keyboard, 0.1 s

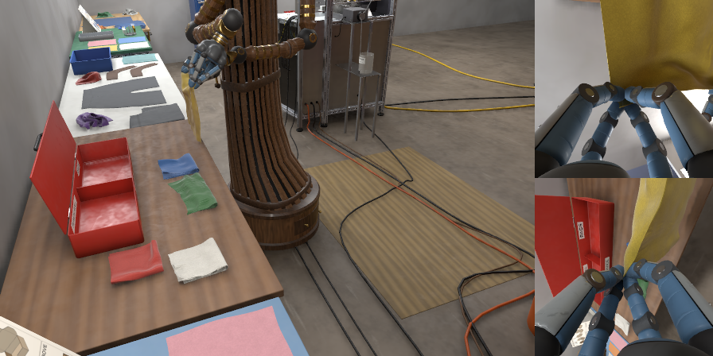R -303 462 1541, -57 77 -30, 81 45 -38, 0, tips 0 -10 182, 16 0 178, 3 7 182, -10 -1 184. L -375 475 1746, -78 10 -61, 49 70 -51, 6, tips 0 14 178, 12 2 177, -1 -11 177, -12 0 177. Base. Camera 1599, -2 51 86, 100 3 0

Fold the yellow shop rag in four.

R> r2 L> r2 x6
